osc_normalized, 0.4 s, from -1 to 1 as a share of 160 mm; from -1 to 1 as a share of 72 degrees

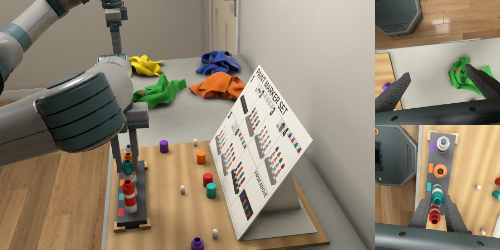R 458 -102 134, 1 0 -100, 100 -8 1, 29. L 456 396 243, 0 0 -100, 0 100 0, 128. Camera 496 -974 746, 12 86 -50, 99 -16 -4

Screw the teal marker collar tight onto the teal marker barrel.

[0.004, -0.001, -0.062, 0.000, 0.000, 0.000, 1.00, 0.000, 0.000, 0.000, 0.000, 0.000, 0.000, -1.00]
